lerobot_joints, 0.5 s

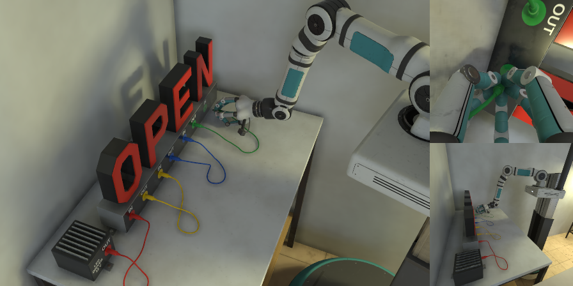R joints 13 79 89 -34 -62 43, 746 -32 45, 90 30 -33, 44 -48 76, 7, tips 0 -13 144, 11 -4 142, 6 9 143, -7 9 142, -12 -3 143. Torso joints 883. Base. Camera -34 977 1117, 44 -56 -70, -78 -62 0
{"j1.pos": 13.1, "j2.pos": 79.2, "j3.pos": 89.5, "j4.pos": -34.3, "j5.pos": -61.5, "j6.pos": 42.8, "grip.pos": 5, "thumb_x.pos": 0.0, "thumb_y.pos": -12.9, "thumb_z.pos": 143.5, "index_x.pos": 10.5, "index_y.pos": -3.6, "index_z.pos": 142.4, "middle_x.pos": 6.4, "middle_y.pos": 8.9, "middle_z.pos": 142.6, "ring_x.pos": -6.6, "ring_y.pos": 9.2, "ring_z.pos": 142.2, "little_x.pos": -12.1, "little_y.pos": -3.3, "little_z.pos": 143.0, "t1.pos": 882.5, "forward.pos": 0.0, "left.pos": 0.0, "turn_left.pos": 0.0}

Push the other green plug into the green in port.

{"j1.pos": 12.0, "j2.pos": 80.4, "j3.pos": 84.5, "j4.pos": -35.2, "j5.pos": -57.5, "j6.pos": 45.5, "grip.pos": 0, "thumb_x.pos": 0.0, "thumb_y.pos": 1.5, "thumb_z.pos": 134.6, "index_x.pos": -9.5, "index_y.pos": 3.4, "index_z.pos": 128.4, "middle_x.pos": -5.6, "middle_y.pos": -8.1, "middle_z.pos": 127.6, "ring_x.pos": 5.4, "ring_y.pos": -6.8, "ring_z.pos": 128.2, "little_x.pos": 8.3, "little_y.pos": 2.2, "little_z.pos": 128.5, "t1.pos": 882.6, "forward.pos": 0.1, "left.pos": 0.0, "turn_left.pos": 0.0}
